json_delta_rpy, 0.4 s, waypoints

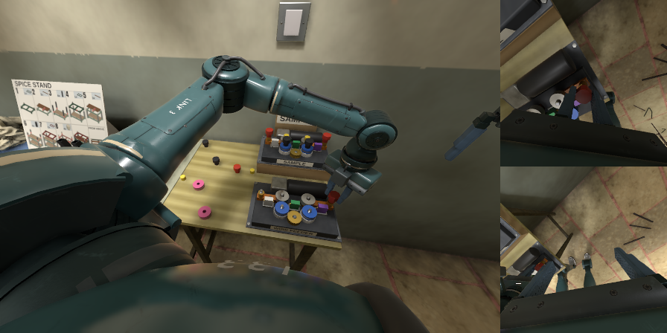R 547 -195 263, 0 0 -100, 0 -100 0, 110. L 464 17 96, 0 0 -100, -33 -95 0, 28. Base. Camera 96 47 478, 59 42 -69, 58 -81 0

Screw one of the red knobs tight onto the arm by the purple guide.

{"right": {"position": {"x": -0.1, "y": 0.4, "z": 0.3}}, "left": {"position": {"x": -1.3, "y": 1.3, "z": -0.1}, "rotation": {"roll": 0.0, "pitch": 0.2, "yaw": -52.6}, "grip": 0.20}, "base": {"forward": 0.0, "left": 0.1, "turn_left": 0.0}}
